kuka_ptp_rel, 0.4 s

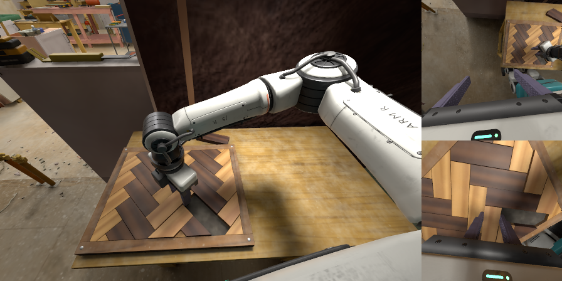R joints 95 9 -103 102 -88 77 -32, 370 20 36, 0 0 -100, -84 -55 0, 45. L joints -7 139 32 78 138 -113 16, 360 377 449, 0 0 -100, 0 -100 0, 128. Torso joints 378. Base. Head -14 46. Camera 148 -19 488, 67 -17 -72, -24 -97 0

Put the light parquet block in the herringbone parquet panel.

R: PTP_REL {A1 -0.02, A2 -0.09, A3 -0.05, A4 0.03, A5 0.00, A6 0.04, A7 0.10}
R: GRIP(60.1)
